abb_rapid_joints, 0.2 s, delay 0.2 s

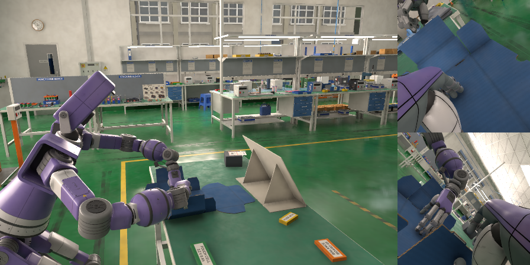R joints 86 61 -61 92 141 -42 -91, 565 -164 113, 38 48 -79, 11 83 55, 28, tips 18 18 106, 16 78 108, 6 43 74, -10 40 66. L joints 104 34 -84 81 105 -56 -52, 549 42 16, 2 -3 -100, -3 100 -3, 96, tips 16 9 122, 21 -106 124, 4 -105 126, -12 -107 121. Torso joints 346. Base. Camera 331 -1288 691, 25 94 -24, 97 -26 -2
T_ROB_R: MoveAbsJ [85.9,61.3,-61.5,92.1,140.9,-42.1,-91.1], vmax, fine, tool0;
T_ROB_R: g_MoveTo 27.5;
T_ROB_R: Set_thumb [17.6,18.1,106.1];
T_ROB_R: Set_index [15.9,77.7,107.7];
T_ROB_R: Set_middle [6.2,43.4,74.2];
T_ROB_R: Set_ring [-10.1,39.8,66.3];
T_ROB_L: MoveAbsJ [103.7,33.6,-83.5,80.6,104.5,-56.0,-51.9], vmax, fine, tool0;
T_ROB_L: g_MoveTo 96.0;
T_ROB_L: Set_thumb [16.1,8.6,122.2];
T_ROB_L: Set_index [21.3,-105.9,124.0];
T_ROB_L: Set_middle [4.3,-104.7,125.7];
T_ROB_L: Set_ring [-12.4,-106.6,121.4];
Set_torso [345.9];
Set_base [0.0,0.0,0.0];

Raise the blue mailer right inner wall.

T_ROB_R: MoveAbsJ [95.2,56.5,-69.8,100.4,130.2,-31.1,-74.7], vmax, fine, tool0;
T_ROB_R: g_MoveTo 29.6;
T_ROB_R: Set_thumb [16.3,15.1,106.5];
T_ROB_R: Set_index [16.2,77.3,107.0];
T_ROB_R: Set_middle [6.5,43.3,74.5];
T_ROB_R: Set_ring [-10.1,39.8,66.4];
T_ROB_L: MoveAbsJ [103.0,32.6,-84.7,79.1,103.6,-56.0,-51.6], vmax, fine, tool0;
T_ROB_L: Set_thumb [18.8,8.0,122.4];
T_ROB_L: Set_index [21.4,-106.2,124.6];
T_ROB_L: Set_middle [1.4,-109.8,125.7];
T_ROB_L: Set_ring [-12.6,-105.9,121.8];
Set_base [0.0,-0.1,0.0];
